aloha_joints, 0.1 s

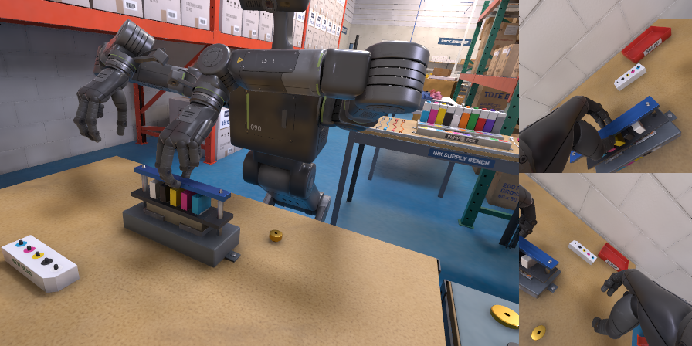R joints 116 66 -82 128 76 -87 63, 453 -245 967, 0 0 -100, 100 -2 0, 48, tips 15 15 124, 24 78 125, 6 78 125, -10 40 66, -22 39 60. L joints 118 19 -94 110 70 -87 91, 487 -10 932, 0 0 -100, -100 1 0, 19, tips 16 -31 124, 23 -64 125, 6 -65 125, -10 -42 56, -22 -41 51. Torso joints 175. Base. Camera 884 333 1161, -84 -38 -38, -44 89 9
[2.063, 0.327, -1.637, 1.916, 1.218, -1.512, 1.596, 0.20, 0.016, -0.031, 0.124, 0.023, -0.064, 0.125, 0.006, -0.065, 0.125, -0.010, -0.042, 0.056, -0.022, -0.041, 0.051, 2.020, 1.149, -1.436, 2.239, 1.318, -1.514, 1.102, 0.50, 0.015, 0.015, 0.124, 0.024, 0.078, 0.125, 0.006, 0.078, 0.125, -0.010, 0.040, 0.066, -0.022, 0.039, 0.060, 0.175, 0.000, 0.000, 0.000]

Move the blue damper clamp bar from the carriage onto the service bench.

[2.069, 0.327, -1.630, 1.916, 1.226, -1.518, 1.593, 0.04, 0.017, -0.049, 0.117, 0.022, -0.056, 0.122, 0.005, -0.056, 0.121, -0.010, -0.042, 0.056, -0.021, -0.041, 0.052, 2.021, 1.149, -1.435, 2.238, 1.320, -1.516, 1.101, 0.50, 0.015, 0.015, 0.124, 0.024, 0.078, 0.125, 0.006, 0.079, 0.125, -0.009, 0.040, 0.065, -0.022, 0.040, 0.059, 0.175, 0.000, 0.000, 0.000]
